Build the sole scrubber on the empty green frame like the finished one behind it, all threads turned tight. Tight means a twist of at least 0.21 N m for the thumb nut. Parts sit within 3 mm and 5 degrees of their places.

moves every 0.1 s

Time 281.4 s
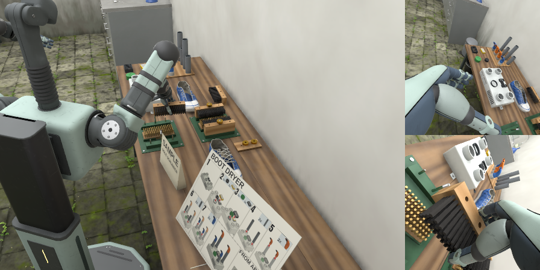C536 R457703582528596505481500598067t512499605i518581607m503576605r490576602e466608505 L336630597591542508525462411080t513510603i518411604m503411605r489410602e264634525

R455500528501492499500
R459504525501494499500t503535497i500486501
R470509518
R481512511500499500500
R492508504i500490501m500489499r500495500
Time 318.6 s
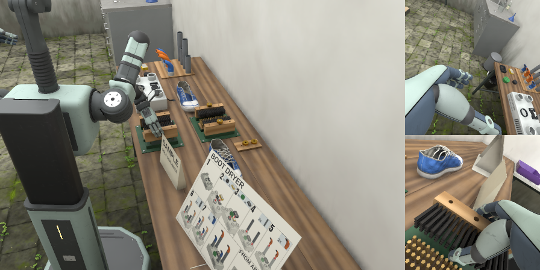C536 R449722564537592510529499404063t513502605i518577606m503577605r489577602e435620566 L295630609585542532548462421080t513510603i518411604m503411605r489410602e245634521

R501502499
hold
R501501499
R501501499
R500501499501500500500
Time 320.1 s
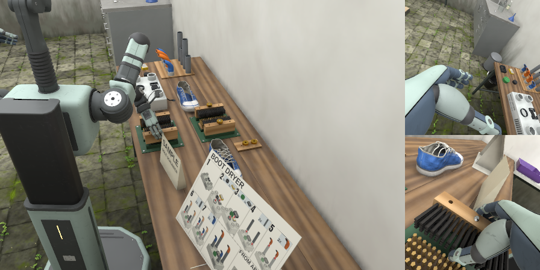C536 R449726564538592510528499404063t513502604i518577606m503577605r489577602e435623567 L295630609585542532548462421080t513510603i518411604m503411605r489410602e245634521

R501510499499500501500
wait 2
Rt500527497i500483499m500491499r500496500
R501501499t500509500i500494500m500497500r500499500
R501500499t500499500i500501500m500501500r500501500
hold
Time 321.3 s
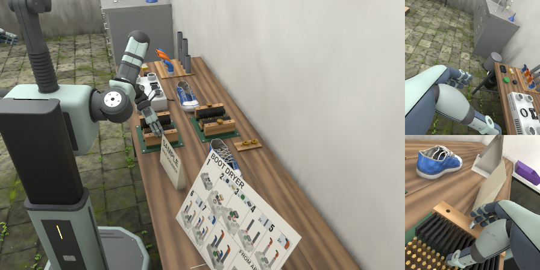C536 R450720564537593509528498404077t513494604i518585605m503583605r489583603e435620565 L295630609585542532548462421080t513510603i518411604m503411605r489410602e245634521

R524459498498497501500t500490498i500510497m500511499r500511498
R539470498495488501500t500491496i499510495m500511496r500512496
R550483499491479501500t500492495i499511494m500510495r500511495
R555494499489472502500i500508495r500506497
R555498500488468503500i500505497
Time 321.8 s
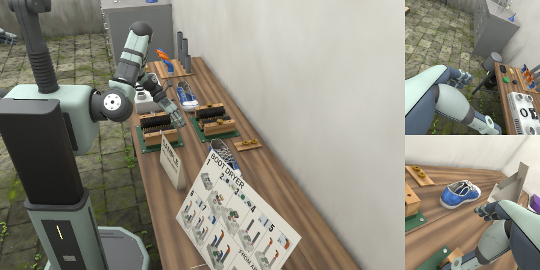C536 R470709563532594508554489416081t513483599i517594602m503597601r489597598e440609557 L295630609585542532548462421080t513510603i518411604m503411605r489410602e245634521

R556499499488465503500i500503498
R556499498488464503500t500499500i500503498
R556500498489464503500i500503497
R556500499491464503500e538496473
R556500500492464504500t499500500
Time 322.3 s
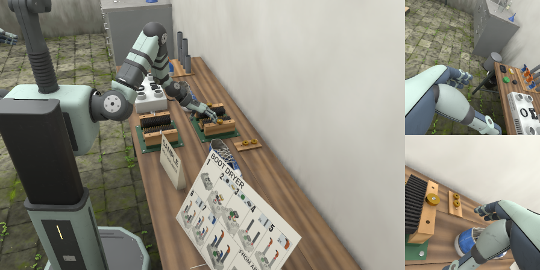C536 R499708562521598505594481470081t513482599i517594602m503598600r489598598e454606547 L295630609585541532548462421080t513510603i518411604m503411605r489410602e245634521

R556500499492464504500
R556501498493464504500e533495458
R555501498494464504500e520498472
R556499500495463504500e517506484
R557498501496463504500e522517491
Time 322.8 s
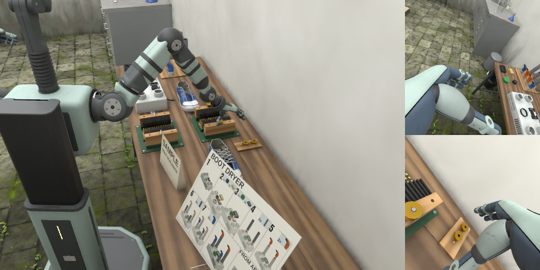C536 R532709561509600503590491543081t513482599i517594602m503598600r489598598e469605529 L295630609585542532548462421080t513510603i518411604m503411605r489410602e245634521

R555499501497463505500e531528488
R553503500497464505500e539540481
R546516499498467504500
R536528499499473504500
R522530499499483502500
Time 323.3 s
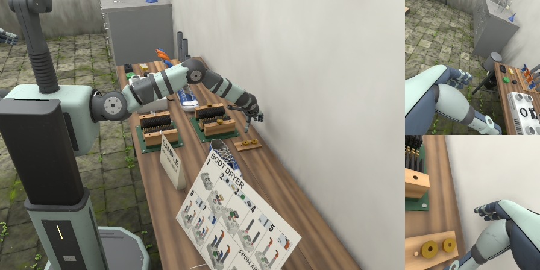C536 R555718561499600501552500585081t512482599i517594602m503598600r489598598e488629519 L295630609585542532548463421080t513510603i518411604m503411605r489410602e245634521

R510525498500493500500
R502514499
hold
hold
hold
hold
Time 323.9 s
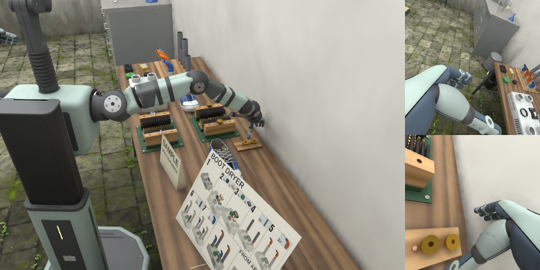C536 R557723560500600501549499587081t512482599i517594602m503598600r489598598e492639517 L295630609585542532548462421080t513510603i518411604m503411605r489410602e245634522

hold
R498498500
hold
R498498499
hold
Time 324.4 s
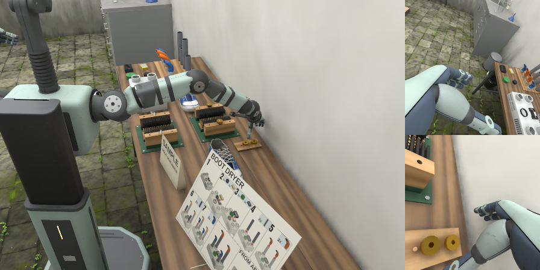C536 R556723561500600501550499587081t512482599i517594602m503598600r489598598e491638517 L295630609585542532548463421080t513510603i518411604m503411605r489410602e245634522

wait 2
Ri501502498m500499500
Rt500503502i502500500m501497502r500485503
Rt500505503i502497501m501495503r501452494
Rt500507504i502496502m502493504r502439470
Rr502456459
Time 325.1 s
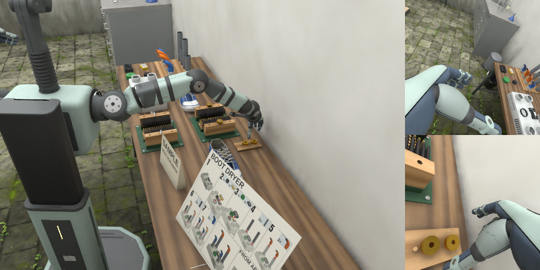C536 R556723561500600501550499587081t512487602i519589604m505592604r490542583e491638517 L295630609585542532548463421080t513510603i518411604m503411605r489410602e245634522

Rm501496502r502482464
hold
Rr500499493
R499500499500499500500t500502500i500499500m500498500
R501504499500496500500t500505501i500495501m500495500r500500499
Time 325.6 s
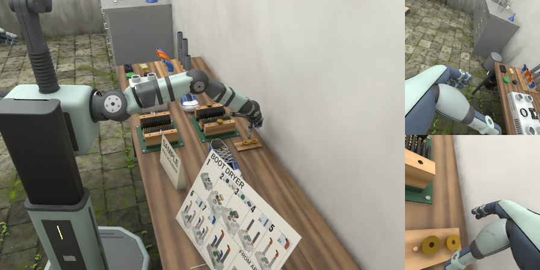C536 R556723561500600501549499587081t512489603i520589604m505589605r491534556e491638517 L295630609585542532548463421080t513510603i518411604m503411605r489410602e245634522

R502509498500492500500t500508501i500492501m500492500
R503512497500487500500t500511501i500490500m500490500
R502512497500483500500t500510501i500490500m500489500
R502512496500487500500i500490500m500489500
R502513496500493500500t501504499i500495500m500489500
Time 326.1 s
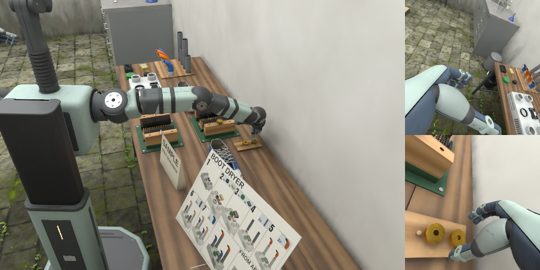C536 R558730559499600500528500596057t512503606i520573605m505573605r492534556e494653512 L295630609585542532548463421080t513510603i518411604m503411605r489410602e245634522

R500513498501497500500t500503498i500495500m500495500
R499513500t500506499i500496500m500496500
R499510501t500503500m500497500
R500505500t500501500i501500500m500499500
Rt500502500i500499500
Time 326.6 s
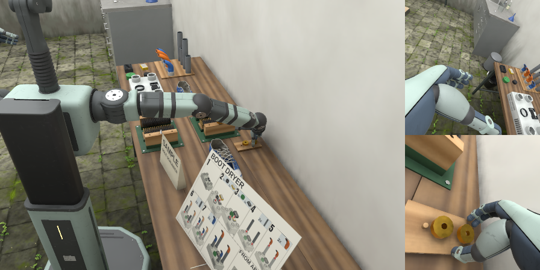C536 R558736559500600501526499596049t513507604i520569605m505567605r492534556e494659510 L295630609585542532548463421080t513510603i518411604m503411605r489410602e245634522

Rt500507500i500497500m500497500
Rt501519498i499491499m500491498r500500498
Rt500501500i500499500m500501500r499500500
Rt500499500i501500500m500500501r500500501
Rt500498500i500499500m500499501r500500501
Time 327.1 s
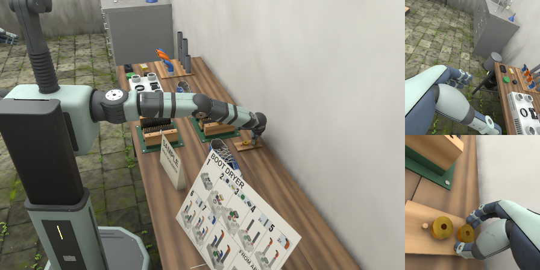C536 R558735559500600501526499596039t513514604i520565605m505565605r491534556e494659510 L295630609585542532548463421080t513510603i518411604m503411605r489410602e245634522

Rt500504500i500495500m500495500
Rm500495500
Rt500504500i500496500m500495500
Rt500504500i500496500m500495500
R499499499i500496500m500495500
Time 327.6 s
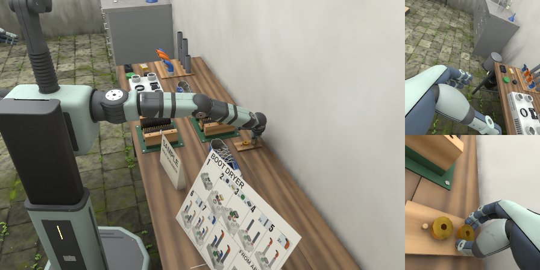C536 R558735559500600501526499596026t513519604i520558605m505558606r491534556e494659510 L295630609585542532548463421080t513510603i518411604m503411605r489410602e245634522

Rt500499500i500496500m500499500
Ri500495500
Rt500501500i500499500m500498499
Rt500509498i500498499m500495498r500500499
Rt501513498i499497499m500494498r500500497
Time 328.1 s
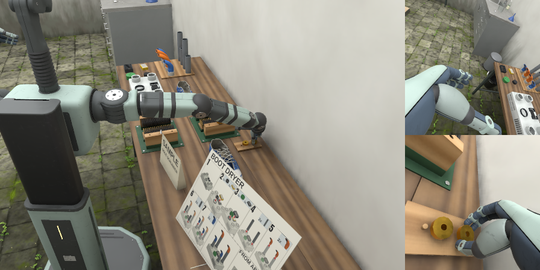C536 R558735559499600501526499596024t513519604i520556605m505556605r491534555e494659510 L295630609585542532548463421080t513510603i518411604m503411605r489410602e245634522

hold
R498495500t501512497i499495499m500494498
R498489500m500493498r500500498
R498485500r500500498e501487499
R499485499t501512497i499494498r500500498e499488499
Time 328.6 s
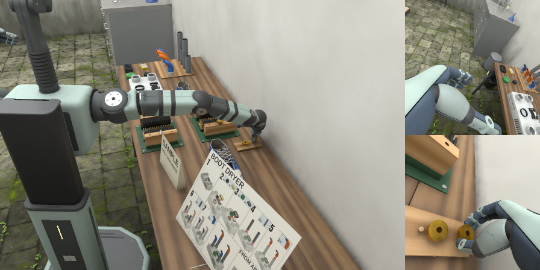C536 R558731560499600501526499597023t513521604i520556605m505556605r491534551e494656510 L295630609585542532548463421080t513510603i518411604m503411605r489410602e245634522

R497482499500498500500r500500498e500487501
R493473500500494500500t501513497r500500498e498481503
R488465501500488500500r500501498e498478502
R480464501500479500500m500492497r500501498
R472468502500471500500t501515496i500493498
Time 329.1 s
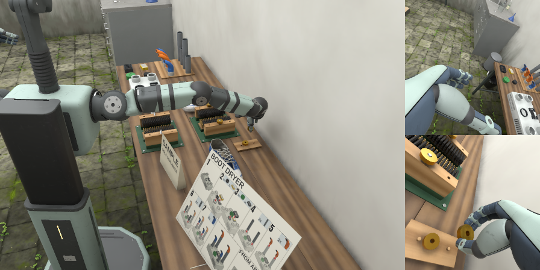C536 R552716561500600501502499600023t513521604i520556605m505556605r491535548e494647510 L295630609585542532548463421080t513510603i518411604m503411605r489410602e245634522

R466475504499467500500t501516496r500501498
R461482505500465500500i499493498m499491497
R457490506500464500500r500501499
R456495506500464500500
R455497506500464501500
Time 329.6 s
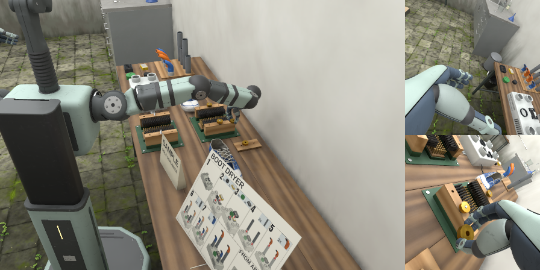C536 R531710565500600501441500581023t513521604i520556605m504556605r491536547e493642513 L295630609585542532548463421080t513510603i518411604m503411605r489410602e245634522

R456499506500465501500
R456499506500465500500
R456499506500465500500
R455499507500465500500
R456499508500465501500
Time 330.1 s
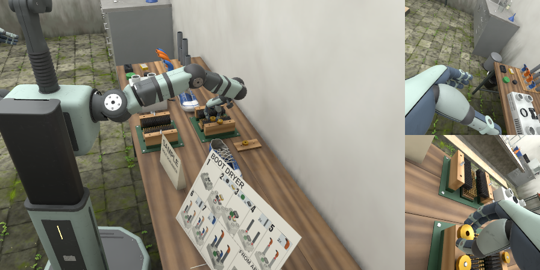C536 R510710569500600501406500534023t513521604i520556605m504556605r491536547e489637525 L295630609585542532548463421080t513510603i518411604m503411605r489410602e245634522

R456499509500465501500
R457499510500465500500e477484535
R457499511500465500500e472481536
R458498512500465500500e469485536
R459499513500465500500e464490537
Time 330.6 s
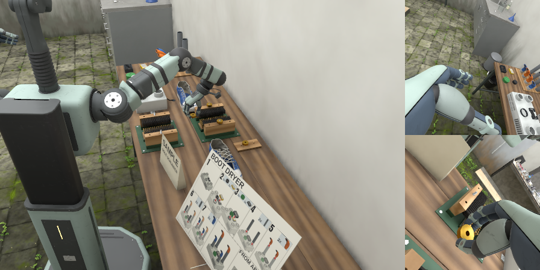C536 R485710576500600501407500462023t513521604i520556605m504556605r491536547e476629544 L295630609585542532548463421080t513510603i518411604m503411605r489410602e245634521

R459499514500465500500e459491536
R459499515500465500500e456492534
R460499516500465500500e454497531
R460499517500465500500t500516496e452499528
R461499517500465500500e450500523
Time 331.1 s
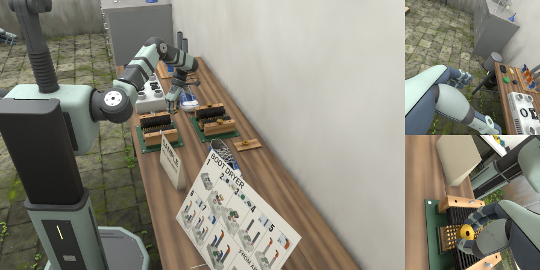C536 R463710586500600500450500413023t513521604i520556605m504556605r491536547e452625562 L295630609585542532548462421080t513510603i518411604m503411605r489410602e245634521

R461499517500465500500e448501519
R461500517500467500500e449504515
R461501517500472500500e457507511
R464503517500478500500e467508507
R471506513500486501500e483510505
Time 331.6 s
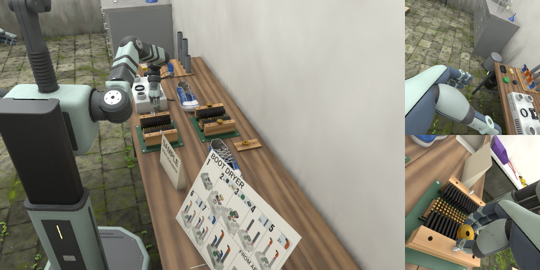C536 R444710595501600500498500400023t513521604i520556605m504556605r491536547e427627570 L294630609585542532548462421080t513510603i518411604m503411605r489410602e244634521

R479506509e494509503
R490505504501499500500
hold
hold
hold
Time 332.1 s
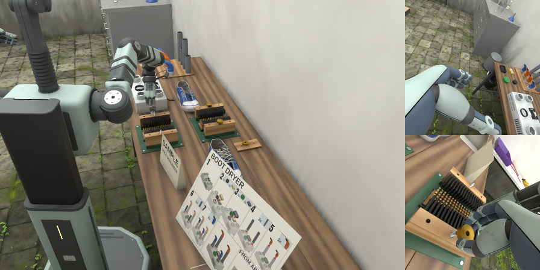C536 R439712599500600501503501400023t513521604i520556605m504556605r491536547e424629571 L295630609585542532548463421080t513510603i518411604m503411605r489410602e245634521

hold
hold
R503500498
hold
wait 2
R501501498
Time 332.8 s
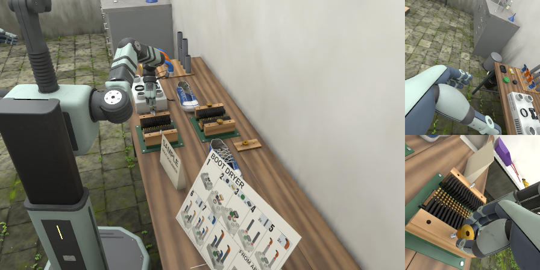C536 R439712598500600501503501400023t513521604i520556605m504556605r491536547e424629571 L295630609585542532548462421080t513510603i518411604m503411605r489410602e244634521

R503502496499500501500
R504503495499500502500
R503504497500500502500
R501505498
R501506498
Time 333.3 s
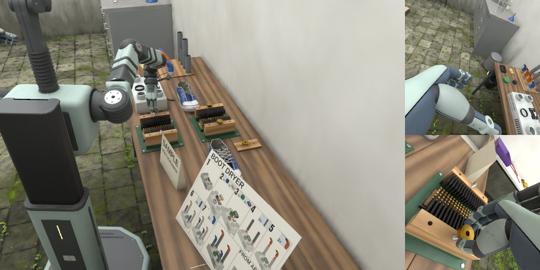C536 R440714597498600500503500400023t513521604i520556605m504556605r491536547e425631572 L295630609585542532548462421080t513510603i518411604m503411605r489410602e244634521

R501505498
R500505499
R500505499
R501500498
R501499499
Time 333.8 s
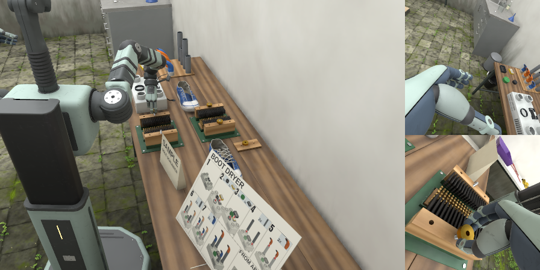C536 R440716597498600500503500400023t513521604i520556605m504556605r491536547e425632572 L295630609585541532548463421080t513510603i518411604m503411605r489410602e244634521

hold
hold
hold
hold
hold
hold
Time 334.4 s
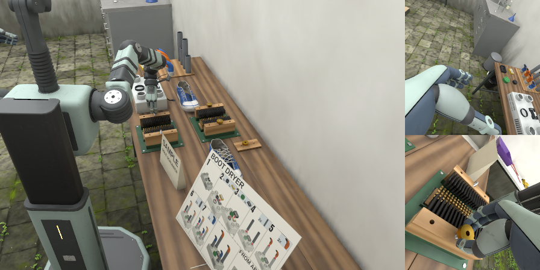C536 R440716598498600500503500400023t512521604i520556605m504556605r491536547e425632572 L295630609585542532548462421080t513510603i518411604m503411605r489410602e245634521

R500498499
R500499499
R501502499
R501504498
R501504498
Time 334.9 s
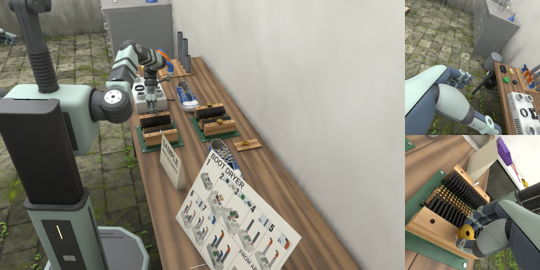C536 R440717598498600500503500400023t512521604i520556605m504556605r491536547e425632572 L295630609585542532548462421080t513510603i518411604m503411605r489410602e244634521

R500504498
R500505498
R501505498
R501504498
R501499498
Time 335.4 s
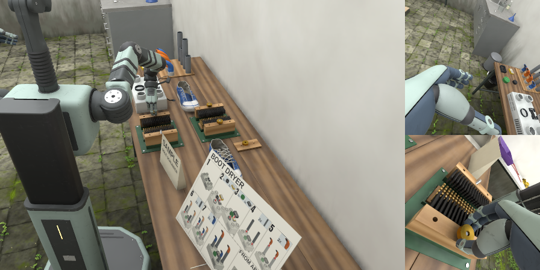C536 R439719598498600500503500400022t512521604i520556605m504555605r491536547e424634573 L295630609585542532548462421080t513510603i518411604m503411605r489410602e244634521

hold
hold
hold
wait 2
R501500498500501499500
R501501498500505499500
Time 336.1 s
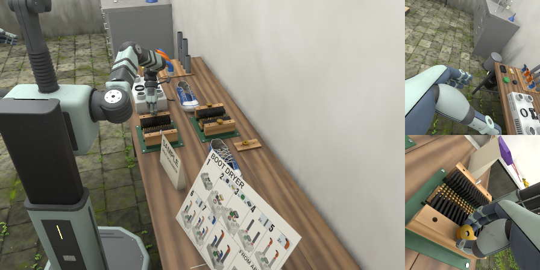C536 R440719598499600500502500400022t512521604i520556605m504555605r491536547e424634573 L295630609585542532548462421080t513510603i518411604m503411605r489410602e244634521

R501501498500511499500
R501501498500522499500
R501501498500533499500
R501501498500543500500
R500501498500549500500
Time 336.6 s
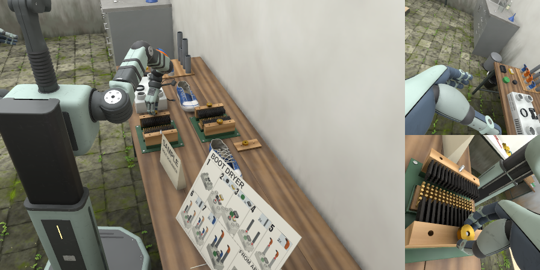C536 R439719598500600500456500410022t511521604i520555605m504555605r491536547e439631570 L295630609585542532548462421080t513510603i518411604m503411605r489410602e245634521

R500501498500552500500
R500501498500553500500t504517495m501493497
R501501498501554500500
R501501498501554500500
R501501498500555500500
